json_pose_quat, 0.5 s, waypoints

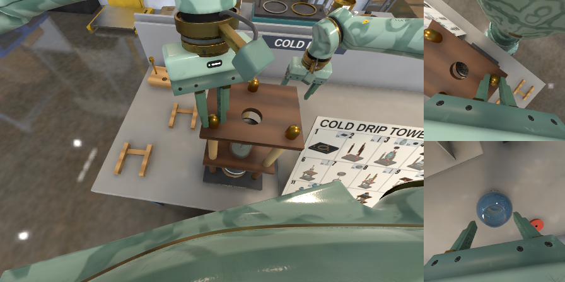R 489 -401 856, 0 0 -100, 46 89 0, 80. L 318 -59 1057, -21 0 -98, -3 100 1, 21. Base. Camera 151 -16 1296, 45 -11 -89, -24 -97 0
{"right": {"position": [0.489, -0.401, 0.856], "rotation": [0.002, 0.238, 0.971, 0.001], "gripper": 0.080}, "left": {"position": [0.318, -0.059, 1.057], "rotation": [0.103, 0.017, -0.994, -0.001], "gripper": 0.021}, "base": [0.000, 0.000, 0.000]}

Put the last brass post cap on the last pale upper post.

{"left": {"position": [0.318, -0.060, 1.053], "gripper": 0.000}}
